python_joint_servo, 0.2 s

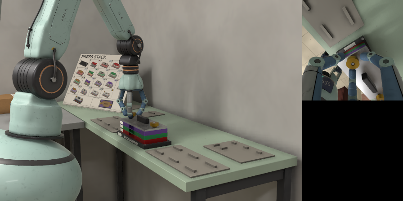R joints 2 8 127 1 35 83, 342 -12 80, 0 0 -100, 8 -100 0, 39, tips 0 -28 147, 24 14 146, -24 13 146. Torso joints 206. Base. Camera -693 -953 374, 76 62 -17, 63 -78 -2
arm.servo_j([0.034, 0.134, 2.224, 0.012, 0.604, 1.446])
arm.gripper.move(0.039)
arm.move_thumb(0.000, -0.028, 0.147)
arm.move_index(0.024, 0.014, 0.146)
arm.move_middle(-0.024, 0.013, 0.146)
torso.move(0.206)
base.move(0.000, 0.000, 0.000)

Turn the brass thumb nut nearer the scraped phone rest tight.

arm.servo_j([0.033, 0.135, 2.223, 0.009, 0.605, 0.971])
